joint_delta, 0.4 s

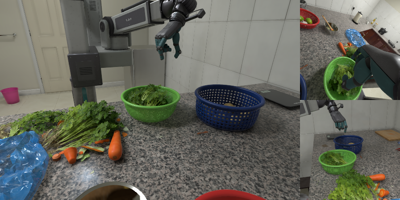R joints 66 100 44 -38 -96 90, 164 -542 260, 3 -9 -100, -94 -34 0, 35, tips 15 10 113, 15 85 114, 6 36 87, -9 32 78, -18 32 70. Torso joints 666. Camera -130 -1164 375, 30 87 -39, 95 -33 0

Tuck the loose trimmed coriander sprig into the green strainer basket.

R499501501502499500499t500500500i500500500m500500499r500500499l500500501
